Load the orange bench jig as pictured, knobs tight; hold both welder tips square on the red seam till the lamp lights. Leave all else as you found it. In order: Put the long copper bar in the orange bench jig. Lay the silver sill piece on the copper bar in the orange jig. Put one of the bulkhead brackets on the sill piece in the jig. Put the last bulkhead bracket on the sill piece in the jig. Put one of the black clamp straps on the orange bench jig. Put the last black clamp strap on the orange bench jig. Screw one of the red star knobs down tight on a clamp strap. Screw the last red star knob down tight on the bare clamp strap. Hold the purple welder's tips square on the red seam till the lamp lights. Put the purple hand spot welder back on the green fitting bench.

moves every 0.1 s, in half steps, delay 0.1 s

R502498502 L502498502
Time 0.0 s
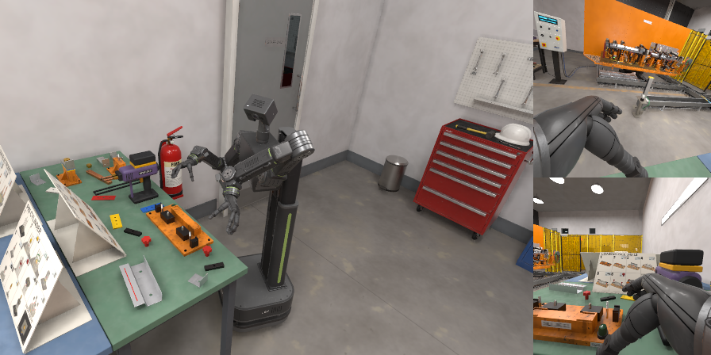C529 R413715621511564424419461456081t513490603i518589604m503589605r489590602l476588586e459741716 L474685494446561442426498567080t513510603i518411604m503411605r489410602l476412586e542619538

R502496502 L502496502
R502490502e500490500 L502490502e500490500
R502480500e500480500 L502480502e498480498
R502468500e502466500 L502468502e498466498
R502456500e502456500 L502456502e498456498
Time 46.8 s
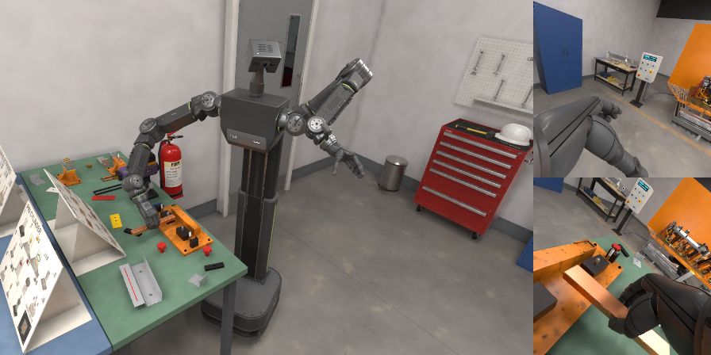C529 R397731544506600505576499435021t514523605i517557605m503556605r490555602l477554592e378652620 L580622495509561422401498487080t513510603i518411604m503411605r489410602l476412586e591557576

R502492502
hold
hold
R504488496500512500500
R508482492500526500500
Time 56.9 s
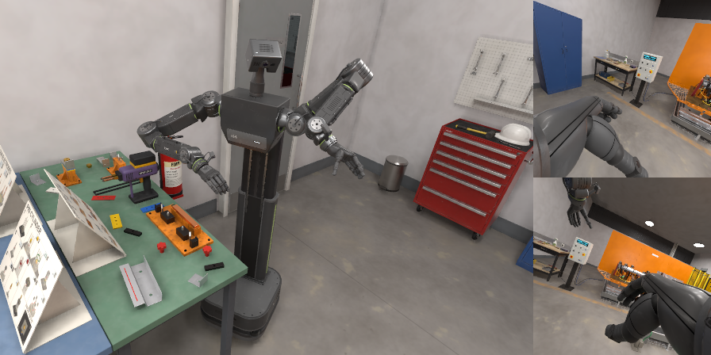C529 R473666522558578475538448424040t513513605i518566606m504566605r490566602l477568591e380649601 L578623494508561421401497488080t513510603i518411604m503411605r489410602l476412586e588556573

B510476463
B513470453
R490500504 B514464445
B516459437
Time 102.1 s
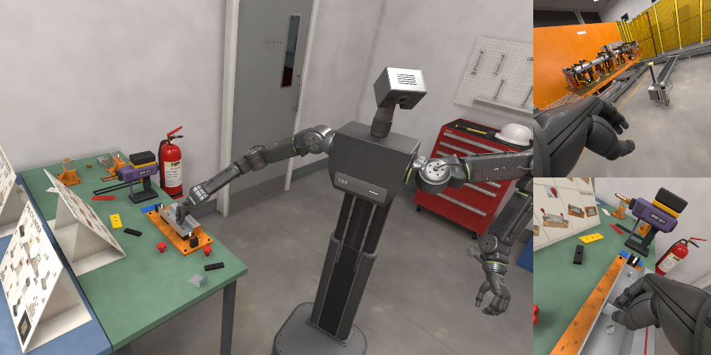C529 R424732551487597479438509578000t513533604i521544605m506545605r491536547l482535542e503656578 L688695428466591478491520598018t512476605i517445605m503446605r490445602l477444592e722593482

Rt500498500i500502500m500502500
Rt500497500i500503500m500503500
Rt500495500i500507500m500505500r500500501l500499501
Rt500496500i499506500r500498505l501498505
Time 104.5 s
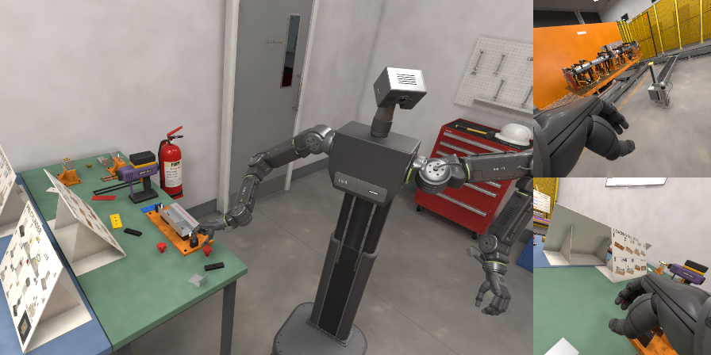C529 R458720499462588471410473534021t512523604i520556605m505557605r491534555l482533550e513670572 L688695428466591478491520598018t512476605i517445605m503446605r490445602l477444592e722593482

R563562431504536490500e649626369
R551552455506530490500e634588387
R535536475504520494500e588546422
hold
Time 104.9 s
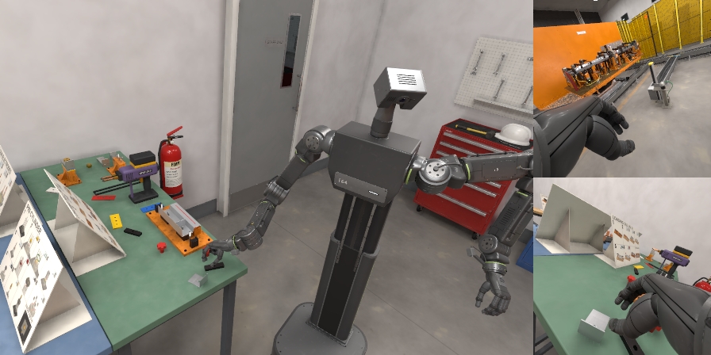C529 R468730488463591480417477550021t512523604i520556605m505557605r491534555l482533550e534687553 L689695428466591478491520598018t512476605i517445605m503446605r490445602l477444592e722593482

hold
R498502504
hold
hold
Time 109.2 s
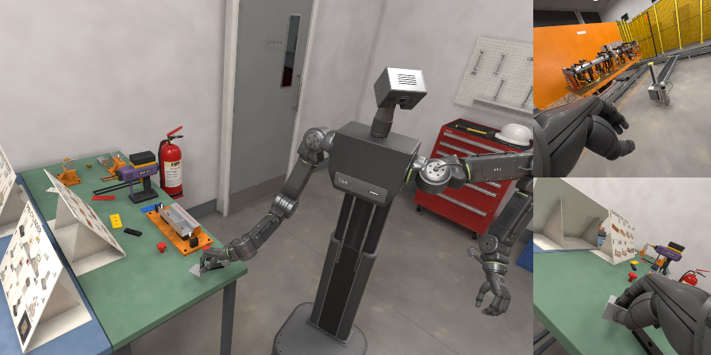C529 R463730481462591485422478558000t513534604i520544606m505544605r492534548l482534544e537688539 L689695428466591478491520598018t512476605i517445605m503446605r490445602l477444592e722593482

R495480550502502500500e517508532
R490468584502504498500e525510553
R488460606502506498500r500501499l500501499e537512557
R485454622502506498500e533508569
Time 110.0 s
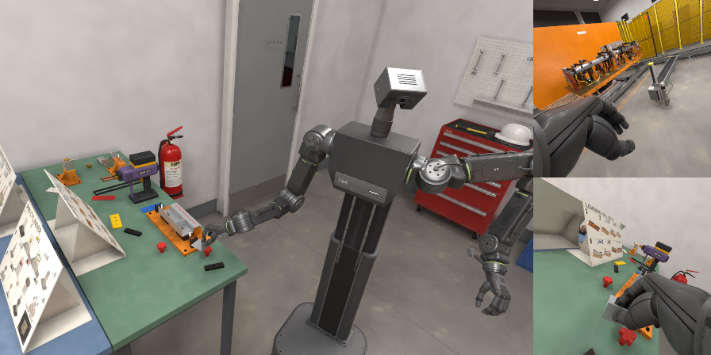C529 R458717514464593489424478561000t513534604i520544606m505544605r492535547l482535543e546690558 L689695428466591478491520598018t512476605i517445605m503446605r490445602l477444592e722593482

R463466625502510498500e513496540
R457472625502510498500e501492540
R451474623502512500500e497494528
R445480621502512500500t501514495r500501500e487492524
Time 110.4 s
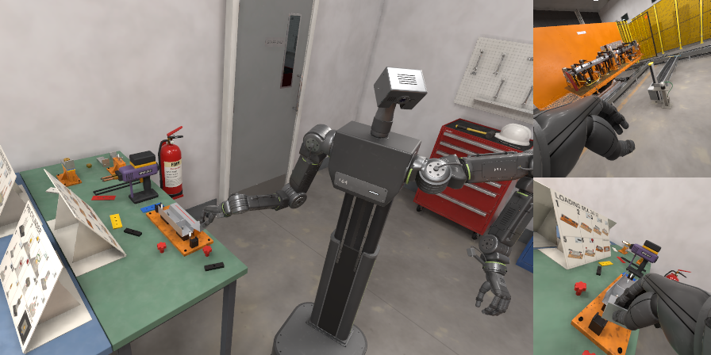C529 R451712536465593491427479565000t513534604i520544606m505544605r492535547l482535543e547689564 L689695428466591478491520598018t512476605i517445605m503446605r490445602l477444592e722593482

R437484617500512502500e475490523
R430488613500512504500e461484529
R420494606498514504500e449480527
R408504594496514506500e436476517
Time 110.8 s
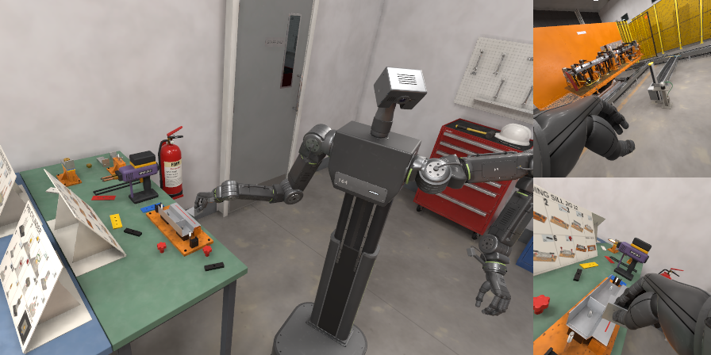C529 R440710555463593493432478570000t512534604i520544606m505545605r492536547l482535543e542687569 L689695428466591478491520598018t512476605i517445605m503446605r490445602l477444592e722593482

R396514580496514508500e424474502
R389526558494514510500e414472486
R387536540494512510500
R399544526494510510500
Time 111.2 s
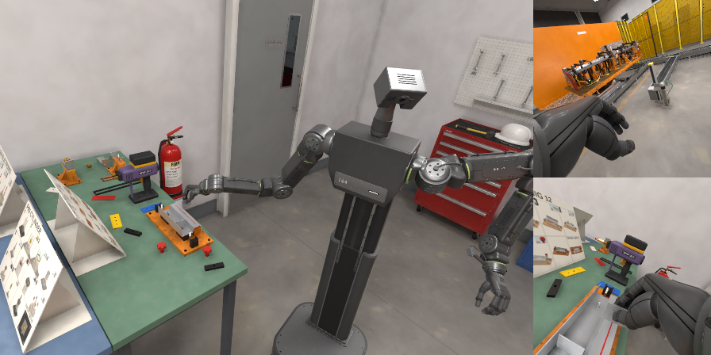C529 R423713566460591493438478576000t512534604i520544606m505545605r492536547l482535543e527682568 L688695428466591478491520598018t512476605i517445605m503446605r490445602l477444592e722593482

R418548516496508508500
R448548509498506506500
R472542503
R490528500
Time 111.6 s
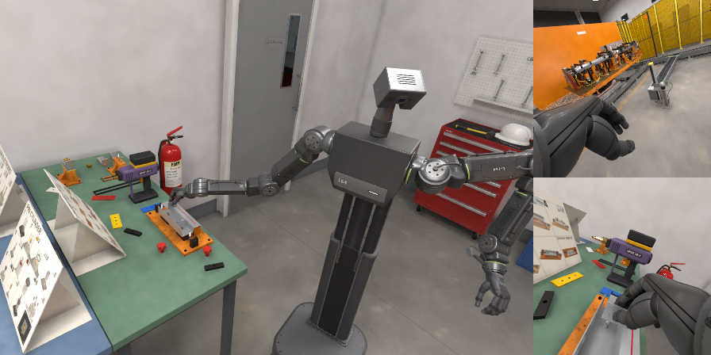C529 R409722569456589493443478579000t512534604i520544606m505545605r492536547l482535543e517677562 L688695428466591478491520598018t512476605i517445605m503446605r490445602l477444592e722593482

hold
hold
hold
hold
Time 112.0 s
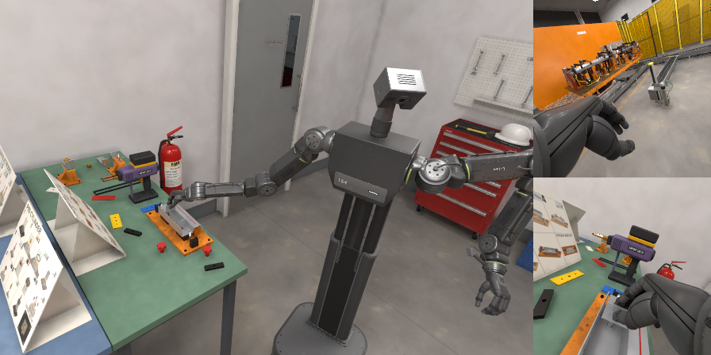C529 R409724569455589493443477579000t512534604i520544606m505545605r492536547l482535543e516677561 L688695428466591478491520598018t512476605i517445605m503446605r490445602l477444592e722593482

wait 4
R500502498
R498506496500500498500
R496510494502500496500
R496510494
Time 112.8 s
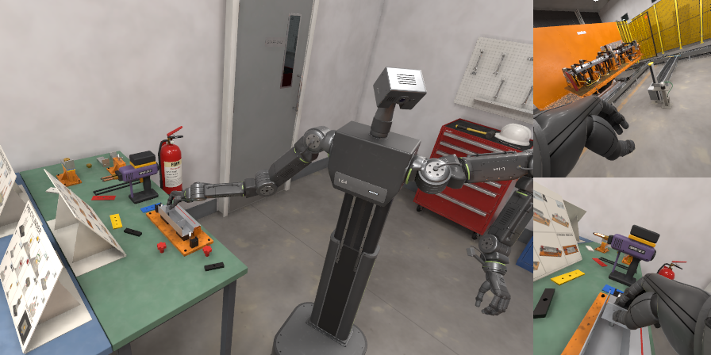C529 R408725568456590494443478579000t512534604i520544606m505545605r492536547l482535543e515676560 L688695428466591478491520598018t512476605i517445605m503446605r490445602l477444592e722593482

R498510496502500496500
R500512498
R500512500
R500514502
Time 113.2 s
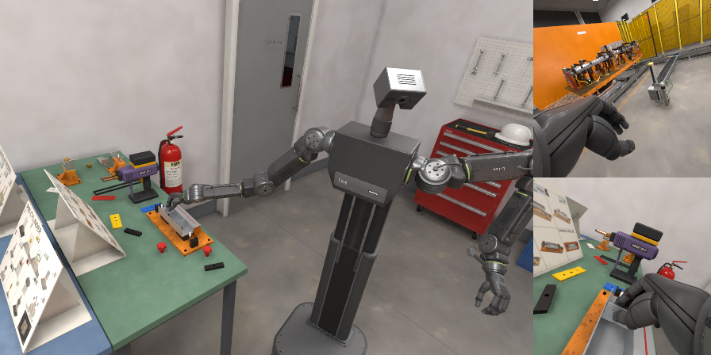C529 R408727568458590494442478579000t512534604i520544606m505545605r492536547l482535543e514675559 L688695428466591478491520598018t512476605i517445605m503446605r490445602l477444592e722593482

R500512500
R502512500
R502512500
R502514502
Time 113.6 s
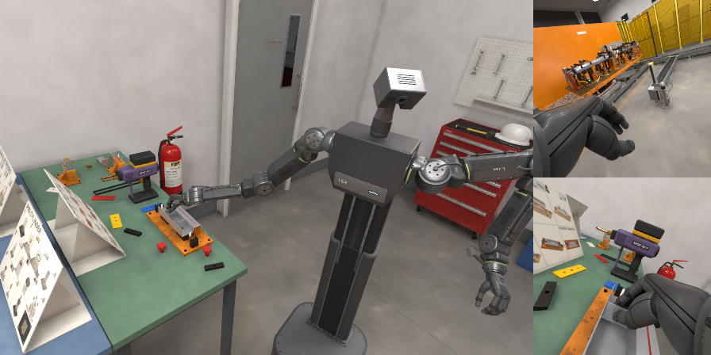C529 R408730567458590494442478579000t512534604i520544606m505545605r492536547l482535543e513675558 L688695428466591478491520598018t512476605i517445605m503446605r490445602l477444592e722593482

R500514502
R500512500
R500512500i498491496
R502508500
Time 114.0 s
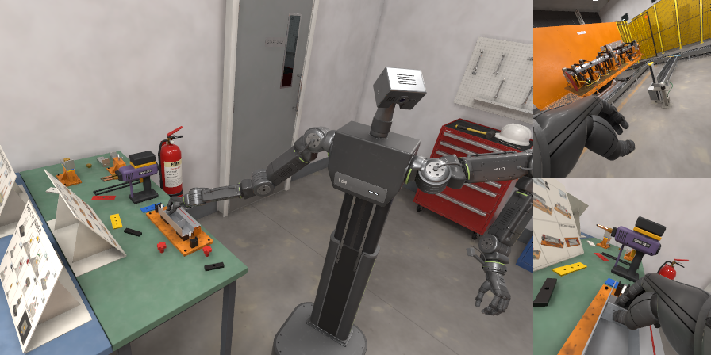C529 R408732568458590494443478579000t512534604i520544606m505545605r492536547l482535543e512674557 L688695428466591478491520598018t512476605i517445605m503446605r490445602l477444592e722593482

hold
R500498500
hold
hold
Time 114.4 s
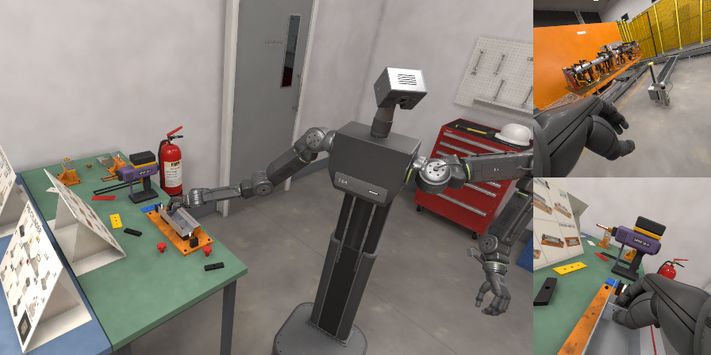C529 R408732567458590494443478579000t512534604i521543606m505545605r492536547l482535543e512674557 L688695428466591478491520598018t512476605i517445605m503446605r490445602l477444592e722593482

R500500502
hold
hold
Rt501509497i498494498m500496499
Rt500502499i499499499m500499499
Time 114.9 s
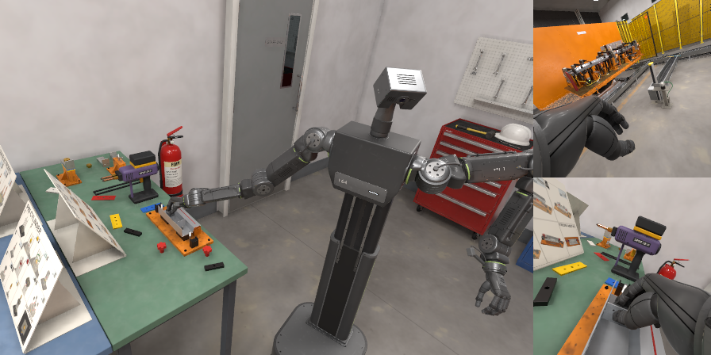C529 R408732568458590494443478579000t512534604i521544606m505545605r492536547l482535543e512674557 L688695428466591478491520598018t512476605i517445605m503446605r490445602l477444592e722593482

Rt500499500i500501500m500501500
Rt500498500i500501500m500501500
Rt500498500i500502500m500502500
Rt500498500i500502500m500503500
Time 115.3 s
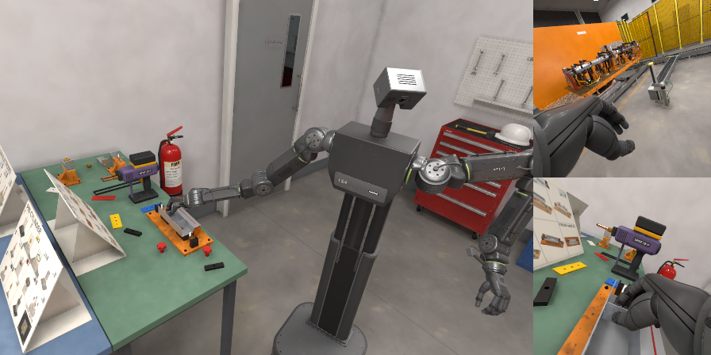C529 R408732568458590494443478579001t512532605i521545606m505546606r492536547l482535543e512674557 L688695428466591478491520598018t512476605i517445605m503446605r490445602l477444592e722593482

Rt500494500i500508500m500506500r500500501l500500501
Rt500495500i500506500m500505500r500500503l501498502
Ri499505500r500499504l500498504
Rr500498506l500499503
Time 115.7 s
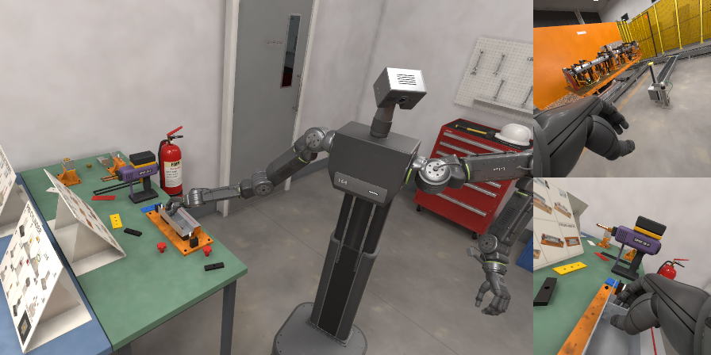C529 R408732568458590494443478579012t512527605i521552606m505552605r492536550l482533545e512674557 L688695428466591478491520598018t512476605i517445605m503446605r490445602l477444592e722593482

Rl500500502
Rr500500502l500501503
R500492500r500500502
R500472500l500500501
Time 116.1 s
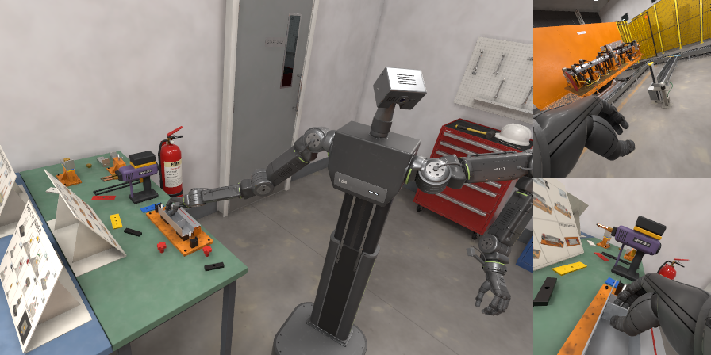C529 R408731567458590494442478579013t512527605i520552606m505552605r492534554l482534549e512674557 L688695428466591478491520598018t512476605i517445605m503446605r490445602l477444592e722593482

R502448498500498500500l500500501
R506428492502490500500l501499501
R514416480506480498500
R523408462512464496500
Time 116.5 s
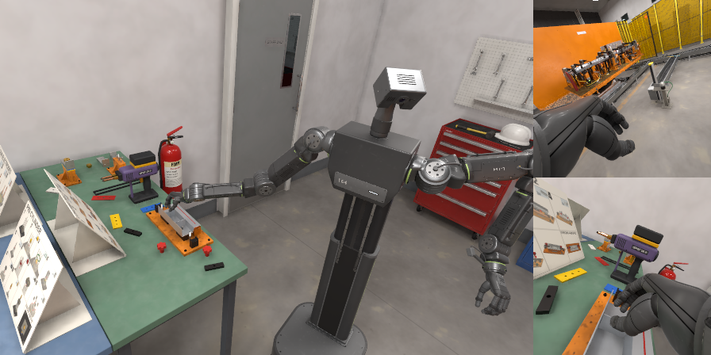C529 R409719565459591493437477574013t512527605i520552606m505552605r492534555l482533550e516677561 L688695428466591478491520598018t512476605i517445605m503446605r490445602l477444592e722593482

R529408449518452494500
R533418439520442494500
R535432435520440494500e523490568
R535454433520438494500e515482566
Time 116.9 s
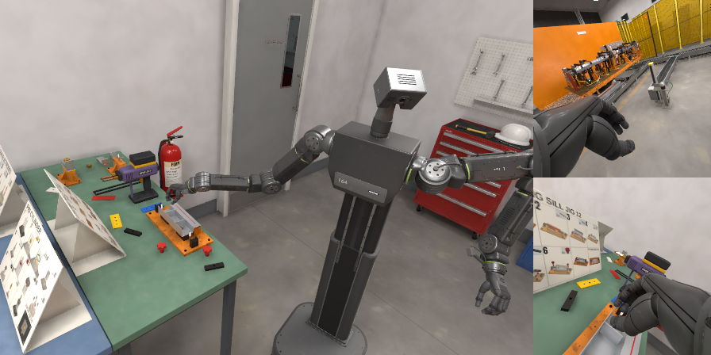C529 R414707557463593492419472551013t512526605i520553606m505552605r492534555l482533550e522678571 L688695428466591478491520598018t512476605i517445605m503446605r490445602l477444592e722593482

R535472433520438494500e507476562
R535486433520438492500
R533494435518440492500
R531500439518444494500
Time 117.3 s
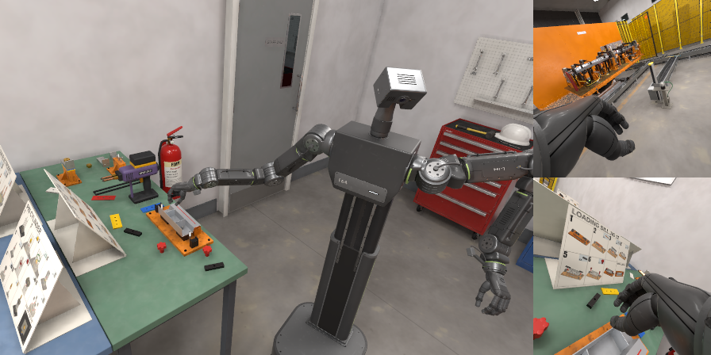C529 R421703544470595492405471511013t512527605i520553606m505552605r492534555l482533550e523674581 L688695428466591478491520598018t512476605i517445605m503446605r490445602l477444592e722593482

R527500447516452494500
R521500460512462496500
R515500472508472496500
R508502486
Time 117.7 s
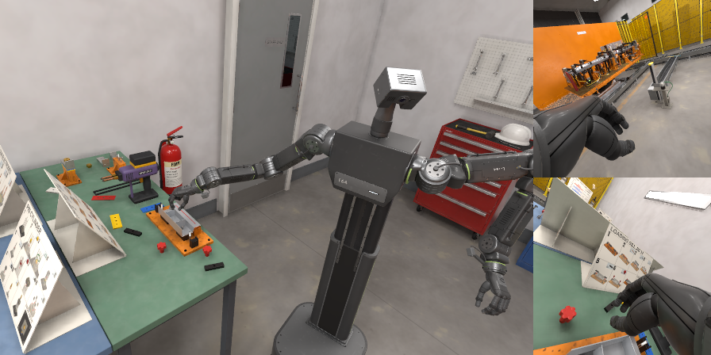C529 R425703537474596493404473489013t512526605i520553606m505552605r492534555l482533550e521669586 L688695428466591478491520598018t512476605i517445605m503446605r490445602l477444592e722593482

hold
hold
hold
B500499500
R500498500 B499494501
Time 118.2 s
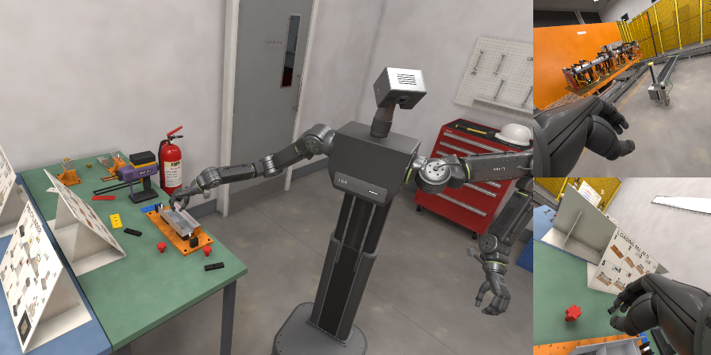C529 R425703536474596493405473486013t512526605i520553606m505552605r492534555l482533550e520669586 L688695428466591478491520598018t512476605i517445605m503446605r490445602l477444592e722593482

B498487502
B496478504
B495469505
B494461506
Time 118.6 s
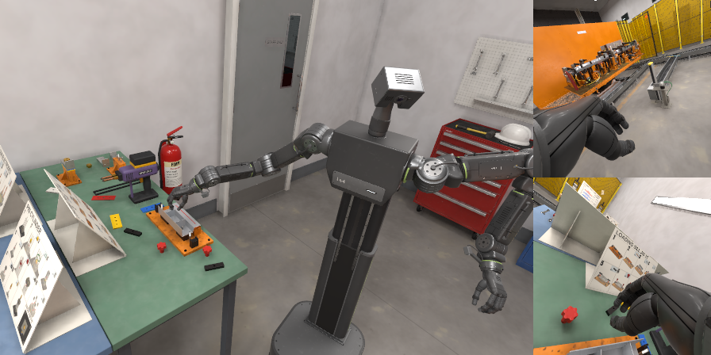C529 R419702540474596493405473485013t512526605i520553606m505552605r492534555l482533550e513669591 L684695434466591478490520598018t512476605i517445605m503446605r490445602l477444592e716593489

B493454507
B492448508
B491442509
B491438510
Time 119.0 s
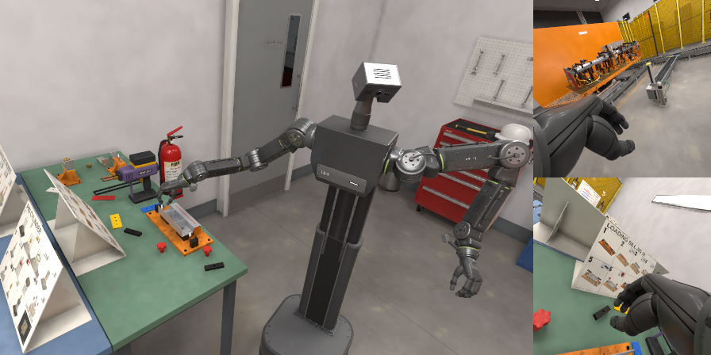C529 R405703549474596492405473484013t512526605i520553606m505552605r492534555l482533550e496669603 L672695448466591477488520597018t512476605i517445605m503446605r490445602l477444592e701593506

B490435511
B490434511
R498502502 B490433511
B490433510
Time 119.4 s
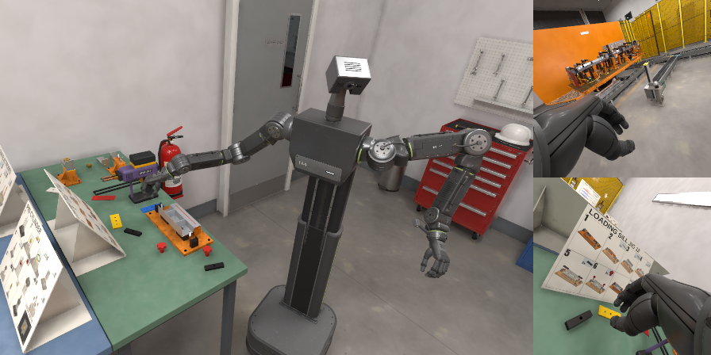C529 R381703562475596491406473480013t512526605i520553606m505552605r492534555l482533550e473669618 L651695471467591476485520597018t512476605i517445605m503446605r490445602l477444592e681593527

B490434510
B490437510
B491441510
B492446509
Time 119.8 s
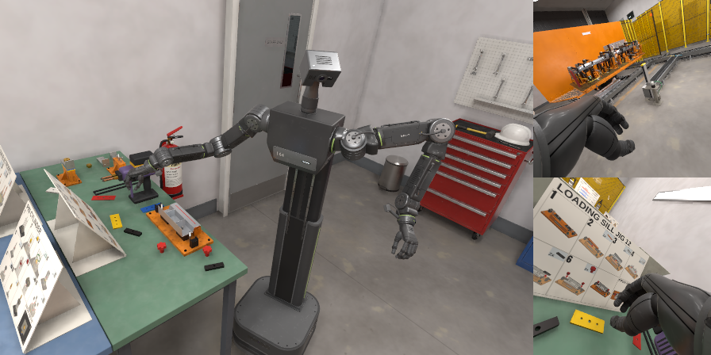C529 R362703572475596490406474478013t512526605i520553606m505552605r492534555l482533550e451669631 L634695488468591475482520596018t512476605i517445605m503446605r490445602l477444592e661593547

B493452508
B493459506
B494467505
B496475504
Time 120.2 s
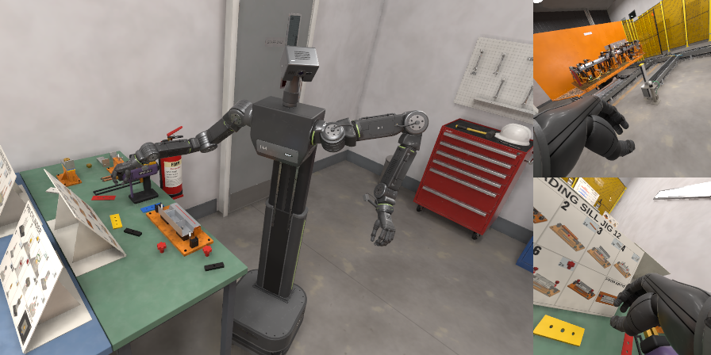C529 R347703580476596490407474476013t512526605i520553606m505552605r492534555l482533550e435669640 L620695502469591474480520596018t512476605i517445605m503446605r490445602l477444592e647593560

B498484503
B499492501
hold
hold
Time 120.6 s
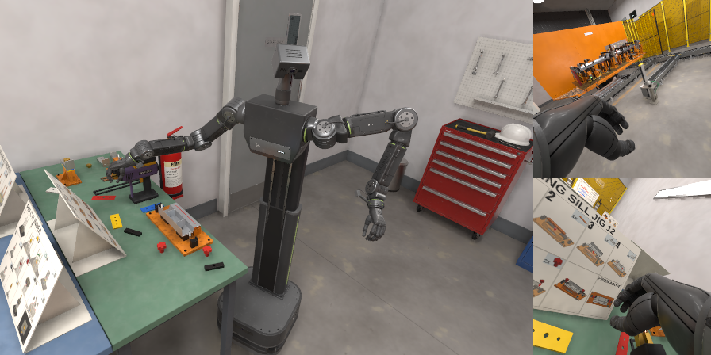C529 R342703582475596489407474475013t512526605i520553606m505552605r492534555l482533550e431669642 L617695506469591474479520596018t512476605i517445605m503446605r490445602l477444592e643593563

hold
hold
hold
R506512490504490500500t500499500i500501500m500501500
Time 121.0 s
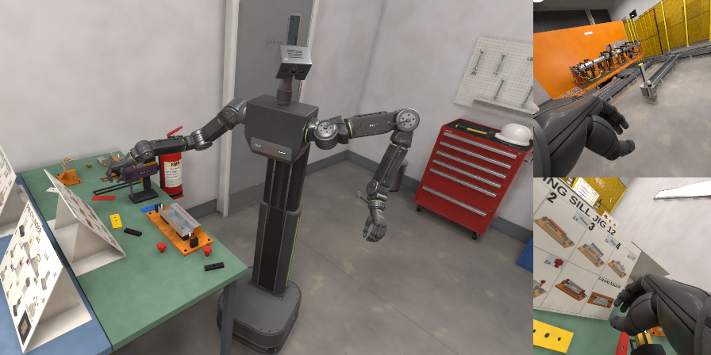C529 R343703582475596490407473475013t512527605i520553606m505552605r492534555l482533550e431669642 L617695505469591474479520596018t512476605i517445605m503446605r490445602l477444592e644593563

R517522476508478498500t500498500i500502500m500502500
R529536459514462498500t500496500i500503500m500504500
R537544447516450496500t500498500i500502500m500502500
R541550441518444496500t500496500i500504500m500504500
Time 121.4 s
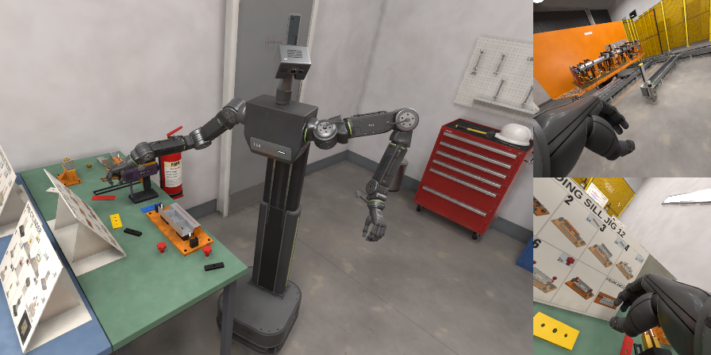C529 R346707577477597492411476461018t512524605i520555606m505555605r492534555l482533550e429666643 L617695505469591474479520596018t512476605i517445605m503446605r490445602l477444592e644593563

R541552441520442496500t500498500i500502500m500502500
R541552441520442496500t500495500i500505500m500505500
R541552441520442496500t501498500i500501500m500501500
R543550441518442496500t501495500i500505500m500505500
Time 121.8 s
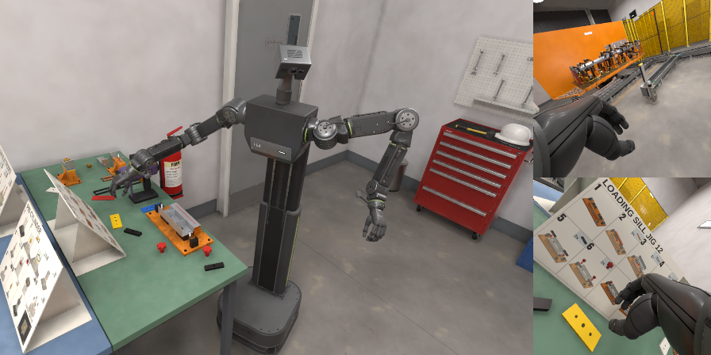C529 R354718566481598497433485427026t512520605i520559606m505559605r492534555l482533550e422660641 L617695505469591474479520596018t512476605i517445605m503446605r490445602l477444592e644593563

R543550443518442496500t500498500i500501500m500501500
R539546445518446496500t500494500i500505500m500506500
R535542449516450496500t500498500i500501500m500501500
R529534459514460498500t500496500i500504500m500504500
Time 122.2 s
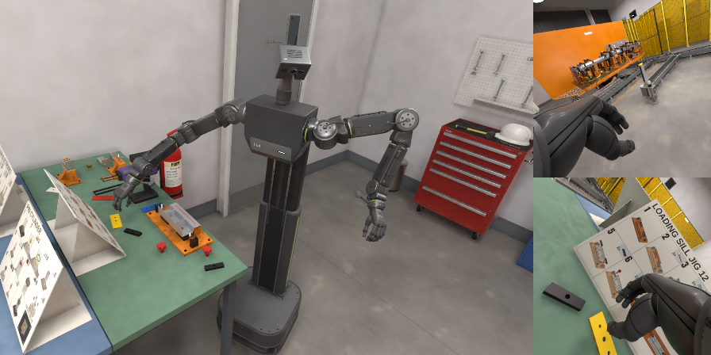C529 R361726556483599503459496409035t513516605i520563606m505563605r492534555l482533550e416657633 L617695505469591474479520596018t512476605i517445605m503446605r490445602l477444592e644593563

R523524468510470498500
R514514482
hold
hold
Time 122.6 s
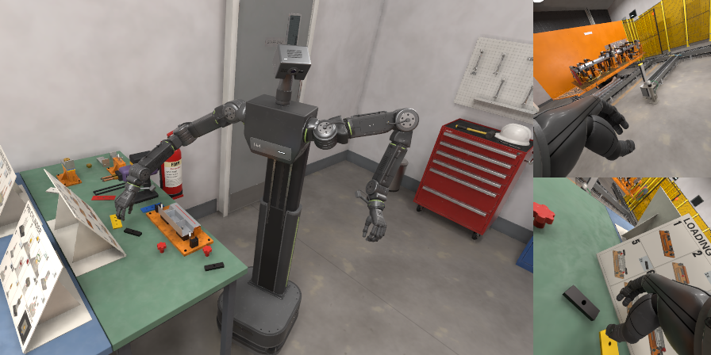C529 R364730552483598505472500404039t512514605i520565606m505565605r492534555l482533550e415658629 L617695505469591474479520596018t512476605i517445605m503446605r490445602l477444592e644593563

hold
R512520494500498500500
R522544488
R530564483498496500500
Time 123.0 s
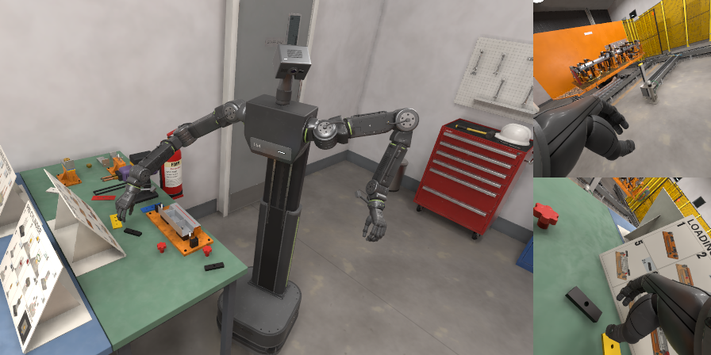C529 R366734551484599505473500404039t512514605i520565606m505565605r492534555l482533550e416660628 L617695505469591474479520596018t512476605i517445605m503446605r490445602l477444592e644593563

R528570483
R520562488
R512552494
R506532500
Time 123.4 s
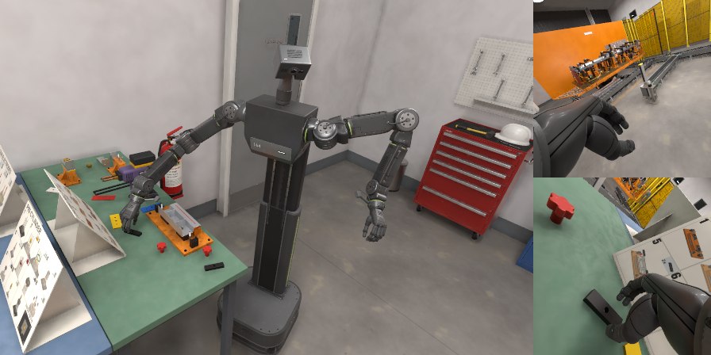C529 R369744549484599504474500403039t512514605i520565606m505565605r492534555l482533550e419666623 L617695505469591474479520596018t512476605i517445605m503446605r490445602l477444592e644593563

hold
hold
hold
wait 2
R500500500
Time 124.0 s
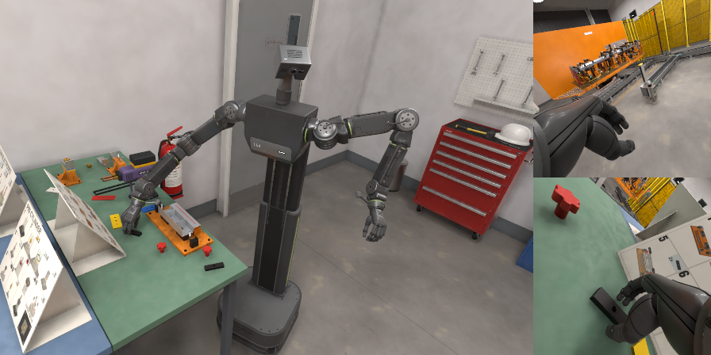C529 R370746549483599504474500404039t512514605i520565606m505565605r492534555l482533550e420667622 L617695505469591474479520596018t512476605i517445605m503446605r490445602l477444592e644593563

R498504500502500500500
R498506500
R500508500
R500506500
R500506502
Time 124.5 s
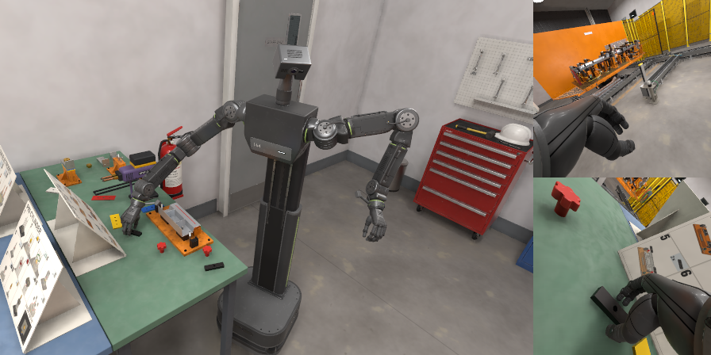C529 R370747549483599505474500404039t512514605i520565606m505565605r492534555l482533550e420667621 L617695505469591474479520596018t512476605i517445605m503446605r490445602l477444592e644593563

R500506502
R500508502
R500500502
Ri500501500
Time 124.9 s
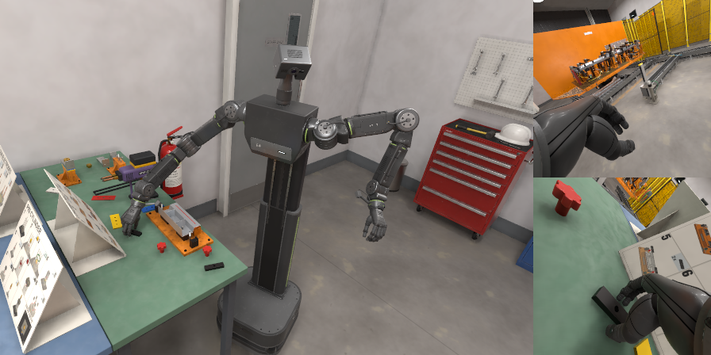C529 R370747549483598504474500404039t512514605i520565606m505565605r492534555l482533550e420668620 L617695505469591474479520596018t512476605i517445605m503446605r490445602l477444592e644593563

hold
Ri500500499
hold
hold
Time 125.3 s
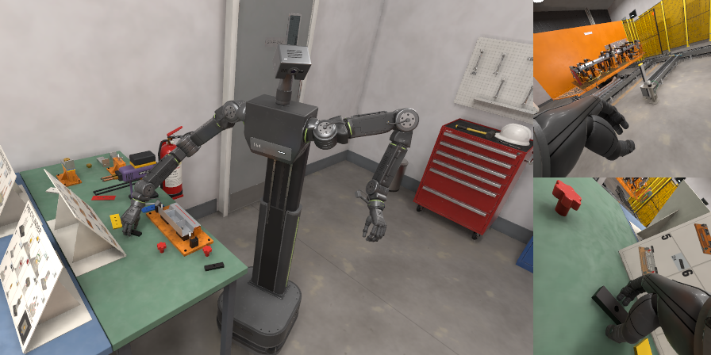C529 R370748549483598505474500403039t512513605i520565605m505565605r492534555l482533550e420667621 L617695505469591474479520596018t512476605i517445605m503446605r490445602l477444592e644593563

R500496500
Rt500503500i500498501m500497500
Rt500505500i500496501m500495500
Rt500505500m500495500
Rt500505500i500495500m500495500
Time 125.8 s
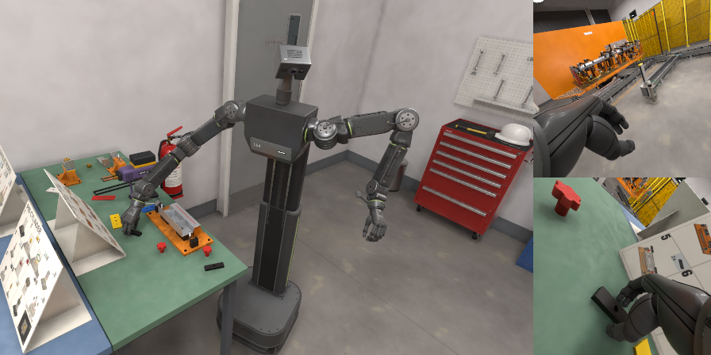C529 R370747549483598505474500404031t513518605i520562606m505560605r492534555l482533550e420667621 L617695505469591474479520596018t512476605i517445605m503446605r490445602l477444592e644593563

Rt500504500i500494500m500495500
Rt500504500i500494500m500495500
Rt500504500i500494500m500495500
Rt500505500i500494500m500494500
